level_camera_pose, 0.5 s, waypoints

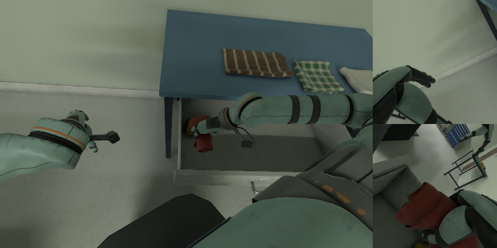R 103 514 258, 0 99 11, -100 0 0, 14, tips 12 24 105, 18 50 105, 4 52 106. L -224 433 213, -4 100 8, 49 9 -87, 81, tips 13 11 103, 18 -88 105, 3 -89 106. Base. Head -30 50. Camera 1297, 8 86 51, 100 -9 0
R526629315500599511400500500014t500500500i500500500m500500500 L444608303496600508549509413081t500500500i500500500m500500500 B500500500 E500500

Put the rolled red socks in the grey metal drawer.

R526651314500599511400500500000t501505499i500498499m500497499 L444608303496600508549509413080i500498500
